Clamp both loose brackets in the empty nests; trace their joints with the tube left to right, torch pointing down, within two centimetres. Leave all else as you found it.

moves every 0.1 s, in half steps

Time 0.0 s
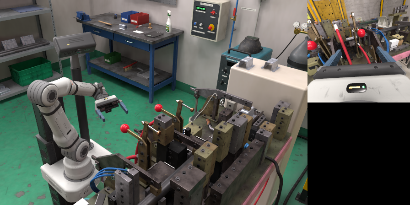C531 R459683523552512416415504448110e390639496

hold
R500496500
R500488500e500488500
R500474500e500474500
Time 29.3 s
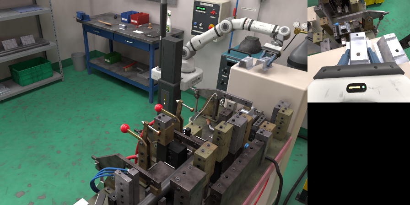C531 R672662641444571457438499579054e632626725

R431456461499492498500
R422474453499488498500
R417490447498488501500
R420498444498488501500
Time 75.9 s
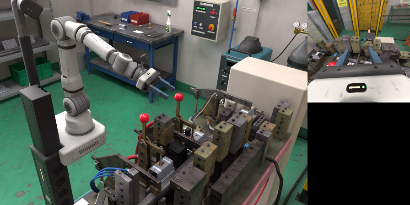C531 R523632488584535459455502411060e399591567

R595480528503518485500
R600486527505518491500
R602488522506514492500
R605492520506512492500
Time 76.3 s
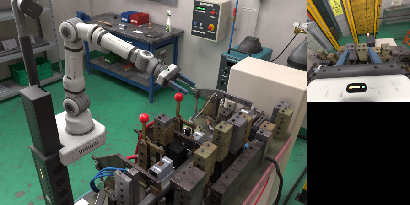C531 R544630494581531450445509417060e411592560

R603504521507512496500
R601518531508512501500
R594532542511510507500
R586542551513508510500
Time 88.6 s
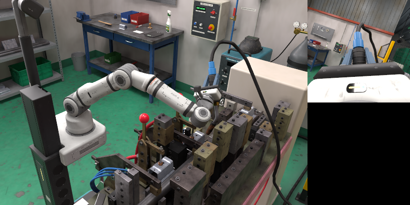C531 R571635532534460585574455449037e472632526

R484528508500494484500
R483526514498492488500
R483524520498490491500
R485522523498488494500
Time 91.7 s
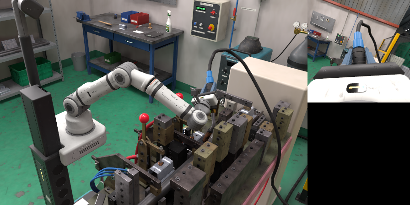C531 R571647537538473588574452453037e471631527

hold
R494490505
hold
hold
R491492502
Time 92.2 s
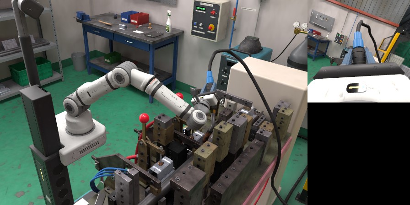C531 R571647537539473588574452453037e471630527

R489494499499494493500
R487496497
R490496500498494494500
R493498504496496495500
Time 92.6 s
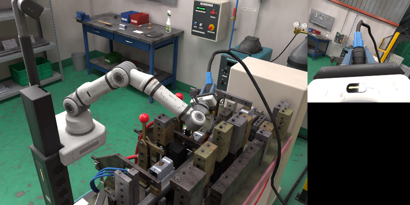C531 R570648536539475588574452453037e470630526

R495498507493496495500
R495498507493496495500
R497498505496496495500
R495498504496496495500
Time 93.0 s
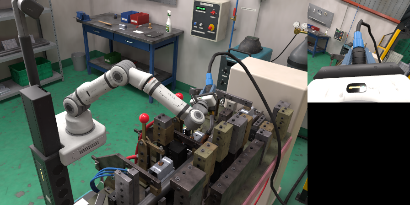C531 R571650536542479588574451453037e469628527

R494498502496496495500
R493498501493496495500
R492498499493496495500
R490498498495496494500
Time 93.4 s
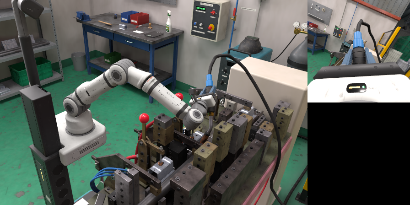C531 R571651535545484588573450453037e468627527

R488498495498496494500
R486498493498496494500
R486496493498494494500
R488494495498494494500
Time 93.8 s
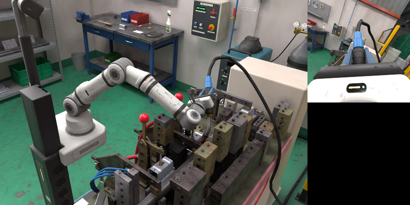C531 R569652533547486587572450452037e466626526

R488494495
R486494496498492494500
R486494496
R488492495
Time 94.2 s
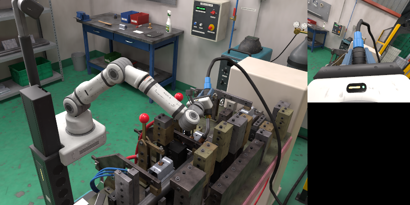C531 R568653532548487587573450453037e465625526

R486492493
R486492493
R485492494499492493500
R486492496
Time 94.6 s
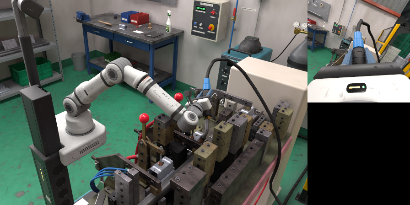C531 R566653530548487587573450453037e464625525

hold
hold
hold
R497478503
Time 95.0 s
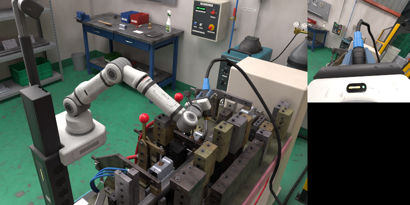C531 R566653529548488587573450453037e464625525

R500462503
R501454502499490493500
R501454504501488492500
R501456504501484489500
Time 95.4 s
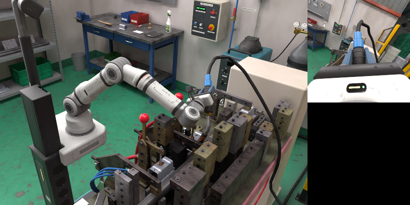C531 R567647528548489587573450454037e464624525

R499458506499482486500
R495456504500480484500
R491452502502480483500
R486448496506484482500
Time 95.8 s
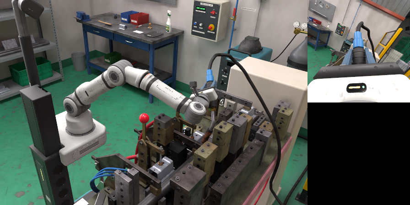C531 R569640528542489590574446460037e466627524

R481446492509488482500
R475446489510492481500
R473448486513496481500
R473450483513498481500
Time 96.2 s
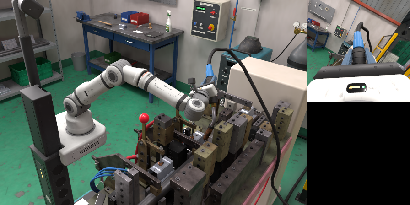C531 R567633524543484589570444456037e464626523

R473452483514496483500
R473450486513496481500
R474452485513498481500
R473452483513498481500
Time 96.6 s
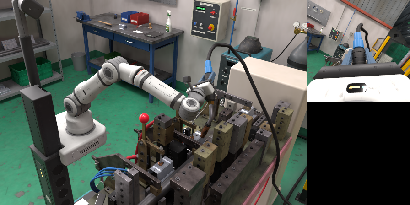C531 R564626520547477585565444449037e460622523

R471452480513498484500
R472456479513500484500
R472458476513502481500
R470462470513504481500
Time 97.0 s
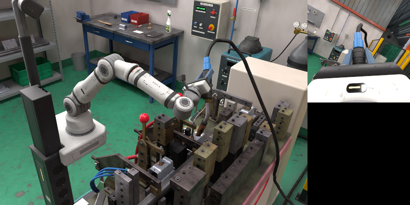C531 R560620514552471581560445442037e456619523

R467464463513506484500
R466470458513506484500
R466472456512508483500
R467478454513508484500
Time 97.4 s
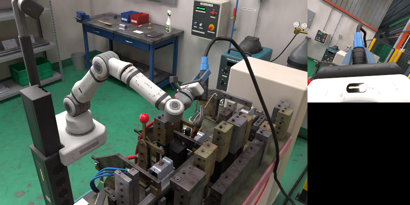C531 R555617505559466573552447433037e451616521

R468480451511510485500
R466480453511510485500
R468480451510510484500
R468484451510510484500
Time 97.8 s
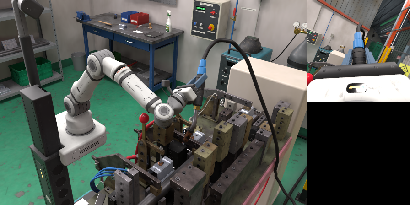C531 R550617494567462564544451425037e446614520

R466486450512512483500
R464488450513512481500
R462490451512512480500
R464496450512512480500
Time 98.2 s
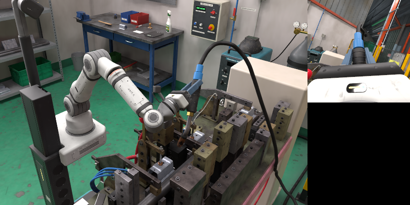C531 R545618483573456553533455417037e443613518

R465500448512514480500
R465504448513512479500
R466508450515508477500
R469512453514504476500
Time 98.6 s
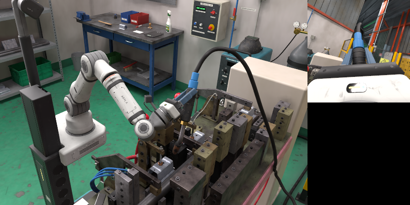C531 R539621472575449542522460411037e441614515

R474514459512502474500
R479512468511500475500
R484508477508498478500
R487500490
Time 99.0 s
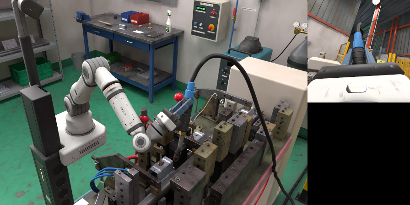C531 R536627465572441536518465408037e443619510

R490492498503498485500
R493486504
hold
R494488502
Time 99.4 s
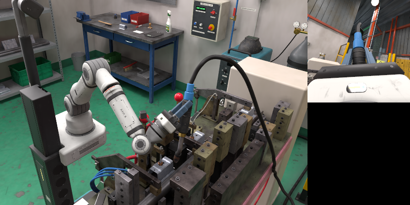C531 R535627464572440536518466408037e443619509

R490502500502498483500
R484516500
R484522503502502483500
R481516508500506482500
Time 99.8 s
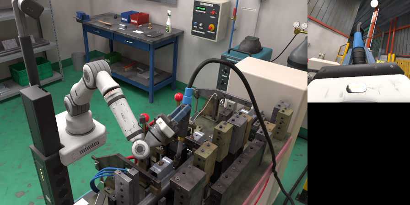C531 R534632464570438535516467407037e444621508

R481510515499508483500
R484508516499508486500
R488506510497506487500
R489508506
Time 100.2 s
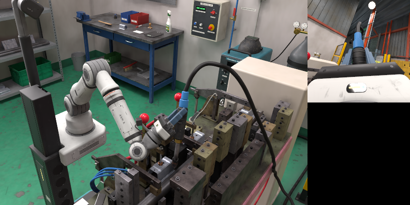C531 R531636466571436530509466407037e443620509

R494508502
R497506503
R497498503
R495492504
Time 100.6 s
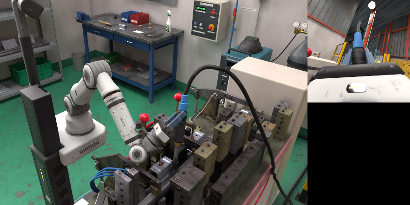C531 R531640466571436530509466407037e444621508

hold
hold
R495492504
R495494504
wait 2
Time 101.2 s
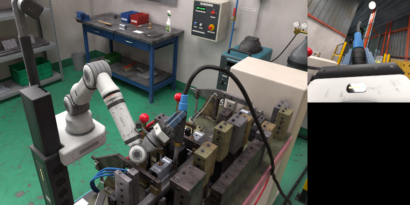C531 R531640466571437530509465407037e444621508

hold
R498490504
R501486504
R502484506
R502480506500500487500
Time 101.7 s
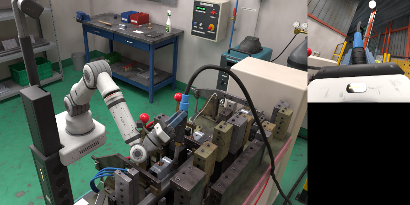C531 R532639466571437530509466407037e444621508

R500480503498500488500
R497484497498500491500
R494486492496500493500
R492488491496500493500
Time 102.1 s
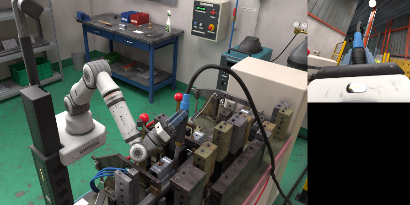C531 R533639465573439530509465407037e444620508

R492488491496500493500
R492490491
R493488495498498491500
R494488499
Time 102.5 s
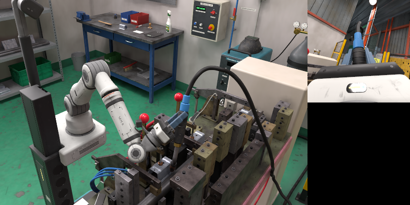C531 R532639463574440531510464407037e443620508

hold
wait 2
R496490501
R495492497500500490500
R492494494498500491500
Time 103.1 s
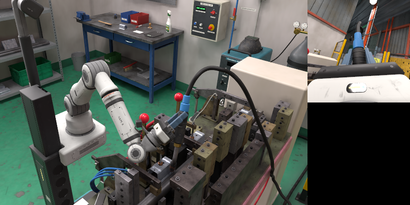C531 R532639463575441530510464407037e443621507

R491494492
R492492491498498491500
R494492489496500493500
R494490489496500493500
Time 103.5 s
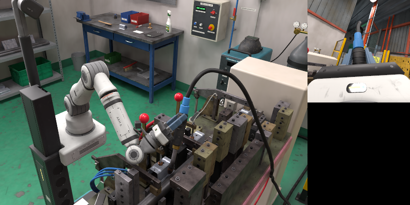C531 R532640460576443530510465407037e442621506

R492490491
R491490492497498490500
R491490492497500490500
R491490492495500491500
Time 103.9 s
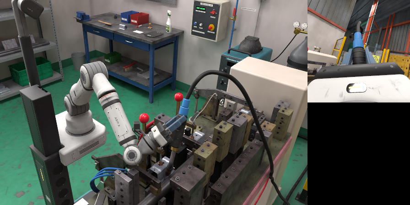C531 R531640458578445530510464407037e441621505

R491492492
R491492492
R491492492497498490500
R490490490
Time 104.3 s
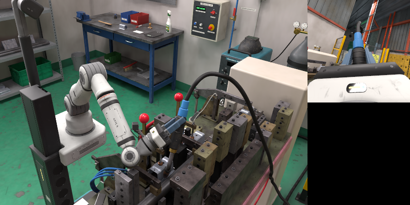C531 R530640456579446531511464408037e440621504

R490490490497500490500
R491490492
R491490492
R491490492
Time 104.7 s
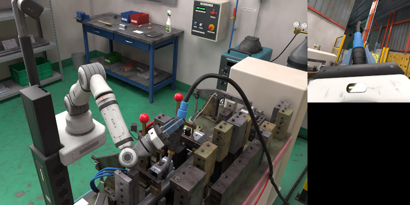C531 R528641454580447530511463408037e439622504

R490490490
R490490490495500488500
R491490492
R491490492
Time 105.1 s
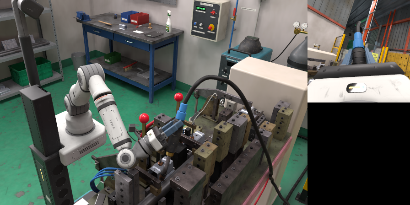C531 R527641452580448530511463408037e439622503

R490490490497498487500
hold
R493488498
hold
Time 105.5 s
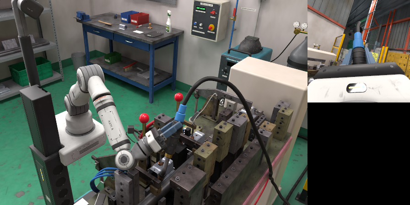C531 R526641450581449529511464407037e438623502

hold
R498474501
R503460500
R507452499497502487500
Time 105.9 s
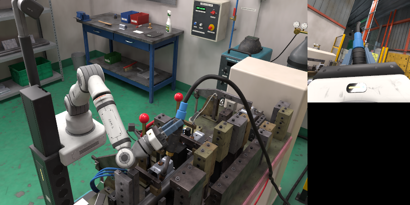C531 R527638449580449530511462408037e438622502

R509454495500504487500
R513460487503510487500
R517468480504514486500
R523470478505518488500
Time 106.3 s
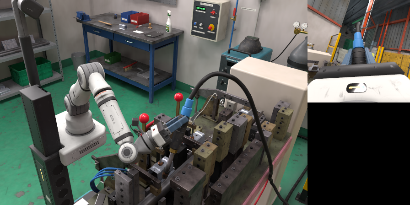C531 R532633446583449523503463407037e438621504

R529470481505518488500
R537470495508514494500
R547472510512510498500
R558472530513504503500
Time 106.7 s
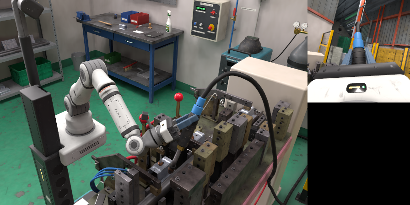C531 R541629445587452512496470405037e440619507

R565474545515498506500
R569476552516494510500
R569478555515494511500
R569476555515494511500
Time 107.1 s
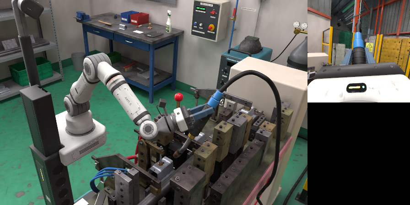C531 R556627455593464510503481402037e443616515

R569474555516494510500
R569474555516494510500
R567474556515494509500
R567474556516494510500
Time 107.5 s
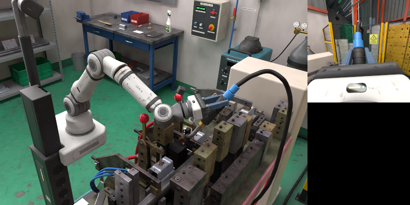C531 R571625466597477509508495400037e447614521

R567478559516496510500
R566486565516498513500
R563494570516502513500
R560502572516504513500
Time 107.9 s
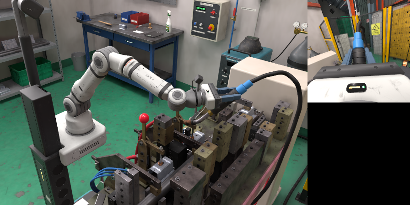C531 R585626478599492506507509401037e451613527

R557512575513506513500
R554522575507508512500
R551532572503510513500
R549540569502510512500
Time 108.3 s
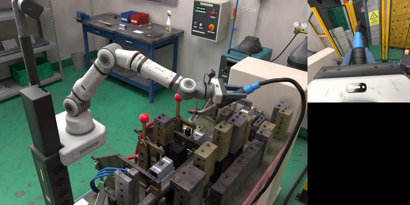C531 R595632491600505500499515401037e455612535

R549544563502510512500
R550548557502512512500
R550550552502514512500
R549554547499516511500
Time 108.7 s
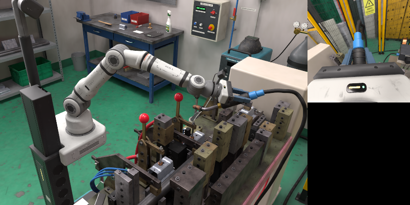C531 R607647504597520489486516402037e462616541

R548554543498520510500
R544552544498522510500
R540550545496522508500
R534544544495520507500e546538534
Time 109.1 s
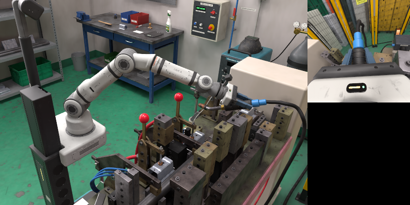C531 R616662515591533475470513406037e471623548

R532538541493524501500
R532534549490528498500
R537550563489530499500
R529538567489526499500
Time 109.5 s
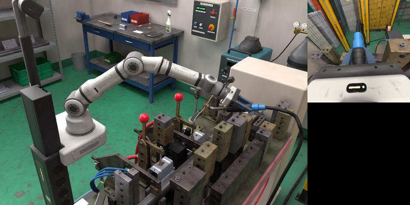C531 R621673525583535457452508413037e479630557

R509526555489522499500
R499514545489518496500
R500514544489516496500
R499512537492512496500
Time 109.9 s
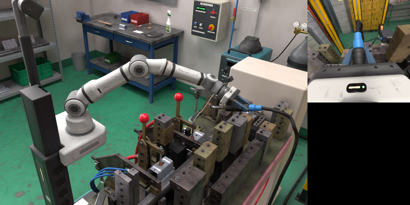C531 R622679535577534445441503419037e485637565

R496504527493510495500
R493492511492506496500
hold
hold
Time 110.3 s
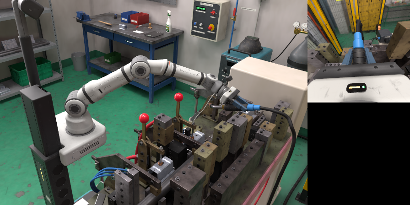C531 R622680537575533442438502421037e486639568

R498490501495500497500
R497490500
R497488500495500497500
hold
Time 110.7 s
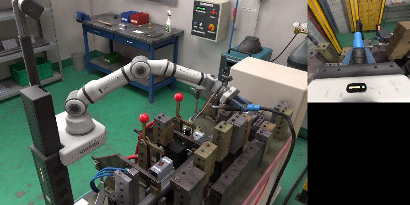C531 R622680537574533442438501421037e487639568

R498502501499500498500
R501526502503502500500
R504554502505502503500
R505574503509502505500
